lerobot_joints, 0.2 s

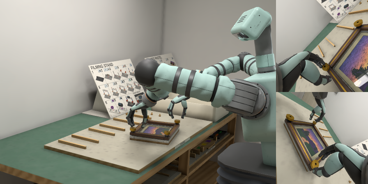R joints 88 79 -81 128 75 -58 68, 485 -168 88, 0 0 -100, 87 50 0, 33, tips 13 16 105, 20 62 105, 6 62 106. L joints 108 45 -96 104 82 -82 121, 566 58 84, 0 0 -100, -100 -9 0, 34, tips 12 -16 105, 20 -63 105, 5 -62 105. Torso joints 176. Base. Camera -227 1447 560, 49 -85 -20, -86 -50 4
{"right_j1.pos": 88.3, "right_j2.pos": 79.0, "right_j3.pos": -80.8, "right_j4.pos": 128.2, "right_j5.pos": 75.1, "right_j6.pos": -57.9, "right_j7.pos": 68.3, "right_grip.pos": 41, "right_thumb_x.pos": 12.5, "right_thumb_y.pos": 16.4, "right_thumb_z.pos": 104.8, "right_index_x.pos": 20.3, "right_index_y.pos": 62.1, "right_index_z.pos": 105.4, "right_middle_x.pos": 5.5, "right_middle_y.pos": 62.3, "right_middle_z.pos": 105.5, "left_j1.pos": 108.2, "left_j2.pos": 45.3, "left_j3.pos": -96.1, "left_j4.pos": 103.8, "left_j5.pos": 82.3, "left_j6.pos": -82.4, "left_j7.pos": 121.4, "left_grip.pos": 42, "left_thumb_x.pos": 12.4, "left_thumb_y.pos": -16.3, "left_thumb_z.pos": 104.5, "left_index_x.pos": 19.7, "left_index_y.pos": -62.6, "left_index_z.pos": 104.9, "left_middle_x.pos": 5.4, "left_middle_y.pos": -62.3, "left_middle_z.pos": 105.0, "t1.pos": 176.4, "forward.pos": 0.0, "left.pos": 0.0, "turn_left.pos": 0.0}

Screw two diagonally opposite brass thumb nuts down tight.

{"right_j1.pos": 88.1, "right_j2.pos": 78.8, "right_j3.pos": -80.8, "right_j4.pos": 128.2, "right_j5.pos": 74.8, "right_j6.pos": -57.9, "right_j7.pos": 68.6, "right_grip.pos": 41, "right_thumb_x.pos": 12.7, "right_thumb_y.pos": 16.0, "right_thumb_z.pos": 104.7, "right_index_x.pos": 20.3, "right_index_y.pos": 61.9, "right_index_z.pos": 105.3, "right_middle_x.pos": 5.6, "right_middle_y.pos": 62.7, "right_middle_z.pos": 105.9, "left_j1.pos": 108.0, "left_j2.pos": 45.3, "left_j3.pos": -96.1, "left_j4.pos": 103.9, "left_j5.pos": 82.1, "left_j6.pos": -82.4, "left_j7.pos": 121.4, "left_grip.pos": 41, "left_thumb_x.pos": 12.4, "left_thumb_y.pos": -16.5, "left_thumb_z.pos": 104.5, "left_index_x.pos": 19.7, "left_index_y.pos": -62.6, "left_index_z.pos": 105.0, "left_middle_x.pos": 5.4, "left_middle_y.pos": -62.2, "left_middle_z.pos": 105.0, "t1.pos": 176.4, "forward.pos": 0.1, "left.pos": 0.0, "turn_left.pos": 0.0}
